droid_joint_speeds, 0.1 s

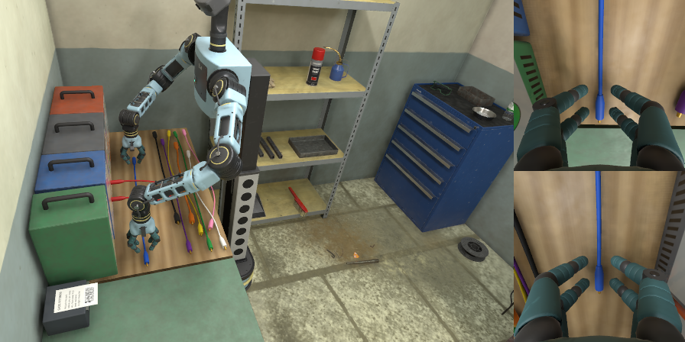R joints 33 31 -68 95 42 -82 61, 392 -116 895, 0 -1 -100, 100 -6 0, 30, tips 18 -23 131, 19 23 131, -19 23 131, -19 -23 131. L joints 29 65 -60 85 68 -62 18, 409 419 895, 0 1 -100, -100 1 0, 30, tips 18 23 131, 19 -23 131, -19 -23 131, -19 23 131. Torso joints 893. Base. Camera 457 1322 1916, -36 -72 -60, -93 35 13

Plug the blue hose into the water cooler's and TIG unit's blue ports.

[-0.05, -0.09, -0.03, -0.21, -0.07, 0.14, -0.05, 0.73, 0.000, 0.000, 0.000, 0.000, 0.000, 0.000, 0.000, 0.000, 0.000, 0.000, 0.000, 0.000, -0.03, -0.16, -0.03, -0.23, -0.04, 0.10, -0.07, 0.73, 0.000, 0.000, 0.000, 0.000, 0.000, 0.000, 0.000, 0.000, 0.000, 0.000, 0.000, 0.000, 0.000, 0.000, 0.000, 0.00]
